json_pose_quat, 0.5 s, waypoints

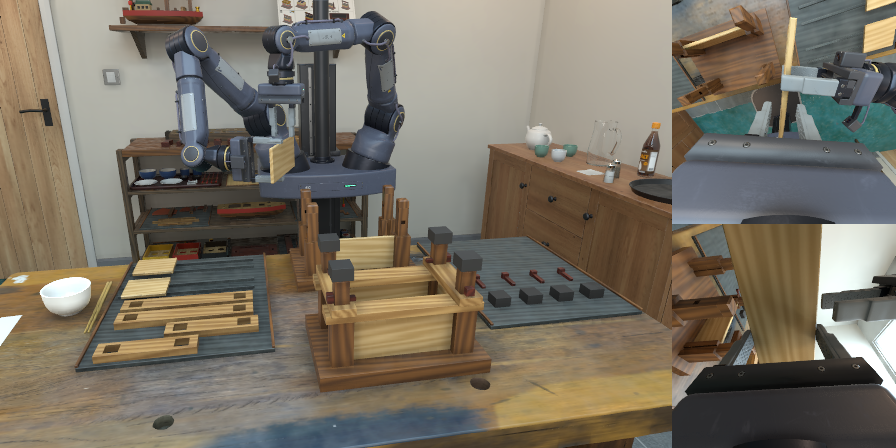R 438 -186 299, 34 94 0, 0 0 100, 87. L 406 -169 368, 0 0 -100, -34 -94 0, 35. Base. Camera 1673 -254 562, -93 16 -34, 18 98 0
{"right": {"position": [0.438, -0.186, 0.299], "rotation": [0.123, 0.124, 0.696, 0.697], "gripper": 0.087}, "left": {"position": [0.406, -0.169, 0.368], "rotation": [0.001, 0.985, -0.174, 0.000], "gripper": 0.035}, "base": [0.000, 0.000, 0.000]}

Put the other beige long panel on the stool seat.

{"right": {"position": [0.438, -0.186, 0.300], "gripper": 0.078}, "left": {"position": [0.405, -0.170, 0.340], "rotation": [0.001, 0.984, -0.177, 0.000]}}
